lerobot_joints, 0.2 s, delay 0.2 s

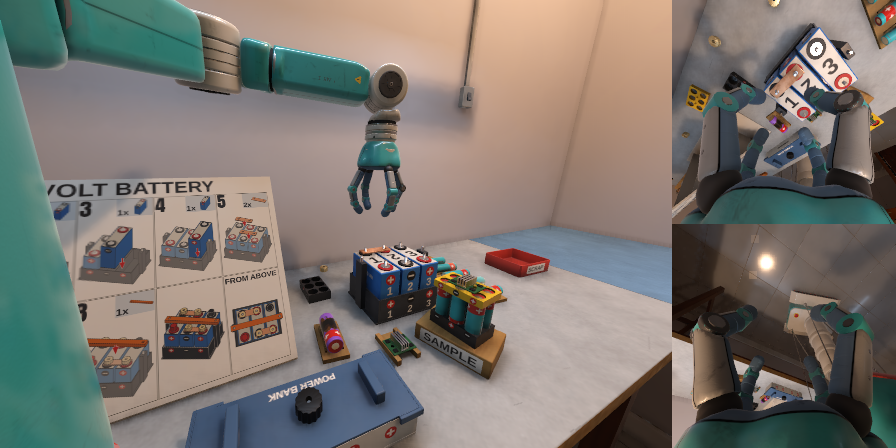R joints 98 98 -80 122 112 -91 -100, 349 -375 284, 0 0 -100, -82 58 0, 77, tips 0 -45 123, 45 0 123, 0 45 123, -45 0 123. L joints 92 67 -87 86 -77 84 13, 517 336 202, -1 2 -100, 91 -41 -2, 60, tips 0 37 123, 34 0 123, 0 -36 123, -35 0 123. Torso joints 439. Base. Head 46 14. Camera 142 67 282, 67 70 -25, 72 -70 0
{"right_j1.pos": 98.1, "right_j2.pos": 97.6, "right_j3.pos": -80.2, "right_j4.pos": 122.5, "right_j5.pos": 112.4, "right_j6.pos": -91.3, "right_j7.pos": -99.6, "right_grip.pos": 61, "right_thumb_x.pos": 0.0, "right_thumb_y.pos": -45.1, "right_thumb_z.pos": 123.3, "right_index_x.pos": 44.9, "right_index_y.pos": 0.0, "right_index_z.pos": 123.3, "right_middle_x.pos": 0.0, "right_middle_y.pos": 45.2, "right_middle_z.pos": 123.1, "right_ring_x.pos": -44.9, "right_ring_y.pos": 0.0, "right_ring_z.pos": 123.3, "left_j1.pos": 92.0, "left_j2.pos": 66.6, "left_j3.pos": -87.0, "left_j4.pos": 86.4, "left_j5.pos": -76.6, "left_j6.pos": 84.3, "left_j7.pos": 12.6, "left_grip.pos": 47, "left_thumb_x.pos": 0.0, "left_thumb_y.pos": 36.9, "left_thumb_z.pos": 122.7, "left_index_x.pos": 34.4, "left_index_y.pos": 0.0, "left_index_z.pos": 122.5, "left_middle_x.pos": 0.0, "left_middle_y.pos": -36.1, "left_middle_z.pos": 122.7, "left_ring_x.pos": -34.5, "left_ring_y.pos": 0.0, "left_ring_z.pos": 123.0, "t1.pos": 439.0, "forward.pos": 0.0, "left.pos": 0.0, "turn_left.pos": 0.0, "pan.pos": 45.9, "tilt.pos": 14.3}

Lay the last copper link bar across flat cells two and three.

{"right_j1.pos": 98.1, "right_j2.pos": 97.6, "right_j3.pos": -80.2, "right_j4.pos": 122.5, "right_j5.pos": 112.4, "right_j6.pos": -91.3, "right_j7.pos": -99.6, "right_grip.pos": 61, "right_thumb_x.pos": 0.0, "right_thumb_y.pos": -45.3, "right_thumb_z.pos": 123.3, "right_index_x.pos": 45.2, "right_index_y.pos": 0.0, "right_index_z.pos": 123.3, "right_middle_x.pos": 0.0, "right_middle_y.pos": 45.5, "right_middle_z.pos": 123.6, "right_ring_x.pos": -45.2, "right_ring_y.pos": 0.0, "right_ring_z.pos": 123.3, "left_j1.pos": 100.2, "left_j2.pos": 72.7, "left_j3.pos": -82.0, "left_j4.pos": 91.4, "left_j5.pos": -70.6, "left_j6.pos": 94.3, "left_j7.pos": 15.7, "left_grip.pos": 47, "left_thumb_x.pos": 0.0, "left_thumb_y.pos": 36.5, "left_thumb_z.pos": 122.6, "left_index_x.pos": 36.5, "left_index_y.pos": 0.0, "left_index_z.pos": 122.7, "left_middle_x.pos": 0.0, "left_middle_y.pos": -36.5, "left_middle_z.pos": 122.7, "left_ring_x.pos": -36.7, "left_ring_y.pos": 0.0, "left_ring_z.pos": 123.2, "t1.pos": 439.0, "forward.pos": 0.2, "left.pos": 0.0, "turn_left.pos": 0.0, "pan.pos": 45.8, "tilt.pos": 14.3}
